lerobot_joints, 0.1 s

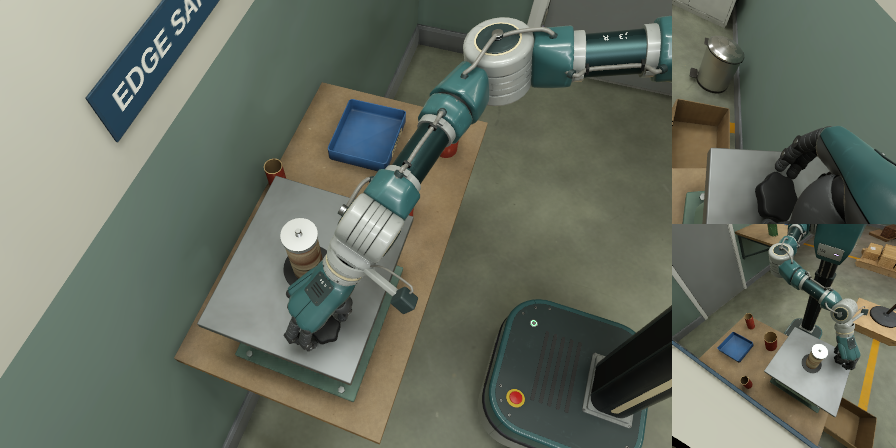R joints 79 -7 -93 69 64 -51 26, 526 299 935, 0 -1 -100, 54 84 0, 49, tips 15 13 124, 24 77 126, 5 78 126, -10 43 56, -22 42 51. Torso joints 730. Base. Camera 345 521 1758, 25 -43 -87, -92 -38 -8
{"j1.pos": 79.0, "j2.pos": -7.4, "j3.pos": -93.0, "j4.pos": 69.2, "j5.pos": 64.2, "j6.pos": -50.8, "j7.pos": 26.4, "grip.pos": 51, "thumb_x.pos": 14.6, "thumb_y.pos": 13.3, "thumb_z.pos": 124.4, "index_x.pos": 23.6, "index_y.pos": 77.0, "index_z.pos": 125.8, "middle_x.pos": 5.5, "middle_y.pos": 77.7, "middle_z.pos": 125.6, "ring_x.pos": -9.7, "ring_y.pos": 43.0, "ring_z.pos": 55.6, "little_x.pos": -22.0, "little_y.pos": 41.7, "little_z.pos": 50.8, "t1.pos": 729.7, "forward.pos": 0.0, "left.pos": 0.0, "turn_left.pos": 0.0}

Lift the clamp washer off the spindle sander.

{"j1.pos": 80.6, "j2.pos": -7.2, "j3.pos": -91.6, "j4.pos": 70.1, "j5.pos": 65.3, "j6.pos": -52.6, "j7.pos": 26.3, "grip.pos": 73, "thumb_x.pos": 14.6, "thumb_y.pos": 3.5, "thumb_z.pos": 124.4, "index_x.pos": 23.6, "index_y.pos": 89.4, "index_z.pos": 125.9, "middle_x.pos": 6.0, "middle_y.pos": 89.1, "middle_z.pos": 125.6, "ring_x.pos": -9.7, "ring_y.pos": 41.3, "ring_z.pos": 60.9, "little_x.pos": -21.5, "little_y.pos": 40.1, "little_z.pos": 55.5, "t1.pos": 729.8, "forward.pos": 0.0, "left.pos": 0.0, "turn_left.pos": 0.0}
